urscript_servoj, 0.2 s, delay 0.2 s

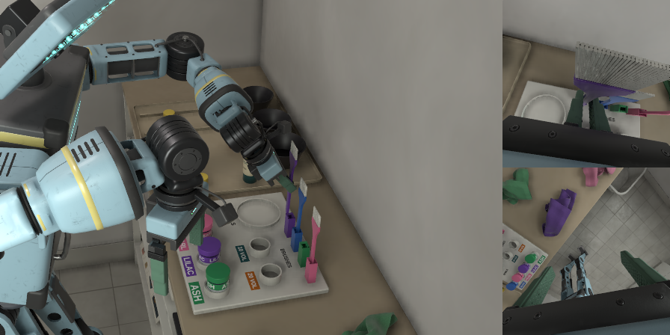R joints 8 120 26 102 -56 102 -132, 340 -439 441, 0 0 -100, -42 -91 0, 110. L joints 100 25 -98 96 50 -78 89, 587 115 170, 60 12 -79, 20 -98 0, 11. Torso joints 500. Base. Camera 370 -1248 1194, 7 81 -58, 100 -6 4
servoj([0.1415, 2.0958, 0.4483, 1.7747, -0.9701, 1.7815, -2.2985]) # right
rq_move(0) # right
servoj([1.7526, 0.4406, -1.7106, 1.6712, 0.8650, -1.3697, 1.5587]) # left
rq_move(229) # left
set_torso([0.500])
set_base([0.000, 0.000, 0.0000])

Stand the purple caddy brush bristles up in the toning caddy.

servoj([0.1418, 2.0947, 0.4478, 1.7741, -0.9706, 1.7819, -2.2994]) # right
servoj([1.7196, 0.4227, -1.7176, 1.6193, 0.8375, -1.3337, 1.5494]) # left
rq_move(239) # left
set_base([0.000, 0.000, 0.0003])
